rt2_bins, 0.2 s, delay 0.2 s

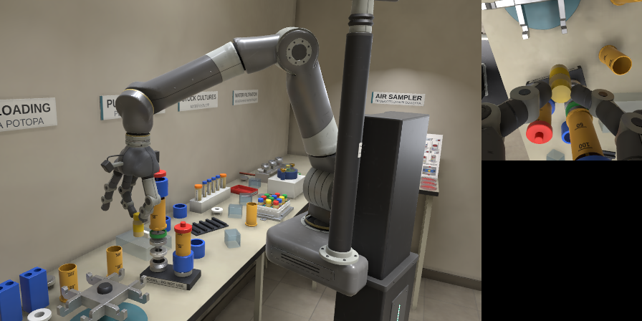R 382 409 248, 5 1 -100, 99 10 5, 19, tips 0 -23 175, 30 97 176, 0 19 178, -30 95 176. Base. Camera -425 909 595, 66 -72 -22, -74 -68 3

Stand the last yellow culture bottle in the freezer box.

0 158 121 158 128 128 128 248 128 128 128 128 128 128 128 128 128 128 128 128 128 128 128
